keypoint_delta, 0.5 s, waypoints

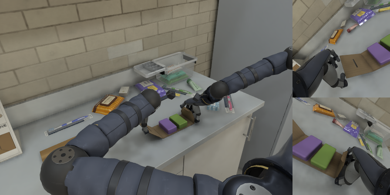R 165 601 769, -19 98 -9, -53 -2 85, 28, tips 16 17 107, 16 76 108, 6 43 74, -10 40 66, -22 39 60. L -57 525 626, -1 100 2, 54 3 -84, 27, tips 16 -18 106, 16 -76 107, 6 -43 74, -10 -40 66, -22 -39 60. Base. Camera 600, -3 52 85, 100 6 0

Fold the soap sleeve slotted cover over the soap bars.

R500500501499500503503500496t503500499i500500499m500500500r500500500l500500500 L543474529524498507520499515t503500500i500500500m500500500r500500500l500500500
